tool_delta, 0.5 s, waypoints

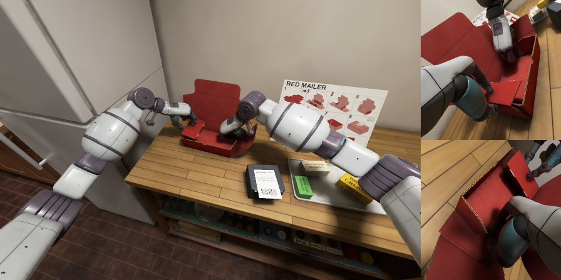R 123 569 587, 35 91 22, -91 28 30, 0, tips 24 44 132, 28 65 134, 9 55 78. L -110 508 623, 20 95 23, -91 27 -32, 17, tips 21 -32 153, 24 -83 154, 9 -55 80. Base. Head -2 44. Camera 594, 0 70 72, 100 0 0

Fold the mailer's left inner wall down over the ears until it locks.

R501501508501501500500t501515494i503487492m500500500 L497495531470495483492t501497500i499500500m500500507
